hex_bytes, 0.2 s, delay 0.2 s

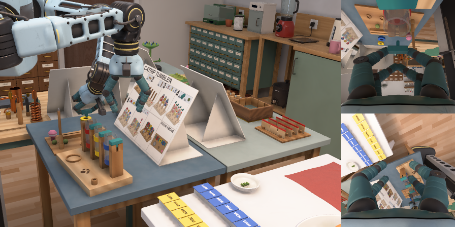R -100 331 907, 0 100 1, -99 0 -12, 45, tips 18 -31 131, 19 30 131, -19 31 131, -19 -30 131. L -285 464 1249, -43 69 58, -80 0 -59, 33, tips 19 24 129, 19 -25 131, -19 -6 125, -19 4 125. Base. Camera 661, 1 36 93, 100 -4 0

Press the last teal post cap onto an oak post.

80080080080080080097E80080080080080080080080080080080080080B7F6803800800800D73800800800800800800800800800800800800800800800
